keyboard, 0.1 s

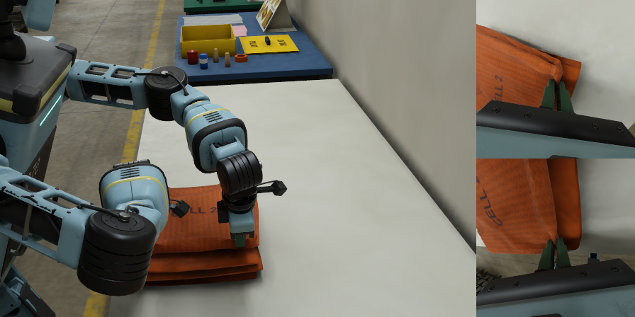R -215 688 1085, -2 92 38, 9 38 -92, 7. L -20 690 1097, -2 93 36, 9 36 -93, 7. Base. Camera 1584, -1 41 91, 100 3 0

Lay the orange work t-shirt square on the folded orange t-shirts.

R> f2 s3 L> f2 s2
